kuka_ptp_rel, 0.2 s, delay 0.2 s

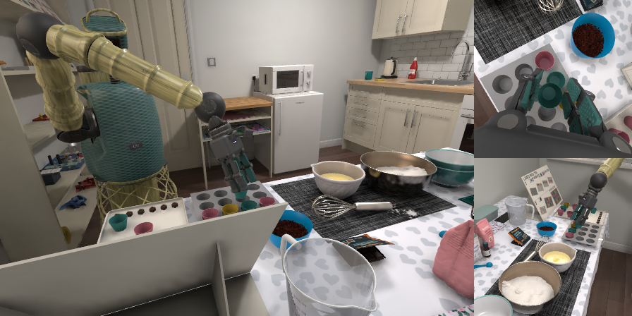R joints 131 3 44 86 -54 -40 34, 860 143 101, 37 18 -91, 45 -89 0, 46. Torso joints 399. Base. Camera 1374 -229 424, -77 53 -37, 58 81 -5

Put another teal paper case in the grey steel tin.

PTP_REL {A1 -0.66, A2 -1.97, A3 0.50, A4 -1.72, A5 0.25, A6 -0.43, A7 0.77}
GRIP(44.1)
SET_torso({t1 -1.0})
